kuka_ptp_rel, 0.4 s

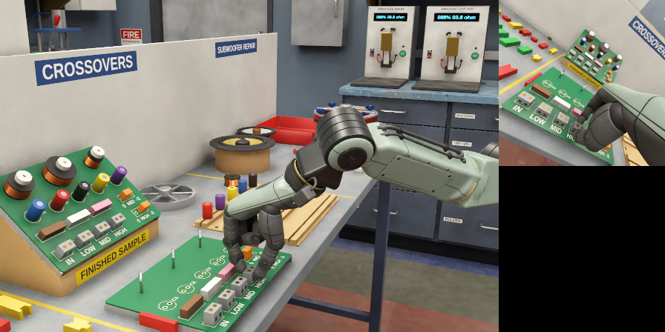R joints -78 12 99 -32 -84 48, 293 519 891, 7 3 -100, 90 43 7, 5, tips 19 39 148, 21 72 150, 8 54 75, -13 51 68. Torso joints 700. Base. Camera -332 948 1279, 79 -54 -28, -56 -83 0

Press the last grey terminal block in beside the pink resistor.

PTP_REL {A1 0.51, A2 0.50, A3 2.28, A4 0.35, A5 -2.13, A6 -1.86}
GRIP(9.4)
SET_thumb({thumb_x -0.1, thumb_y -5.9, thumb_z -0.2})
SET_index({index_x -0.3, index_y 6.1, index_z -0.6})
SET_ring({ring_x 0.0, ring_y -0.5, ring_z 1.5})
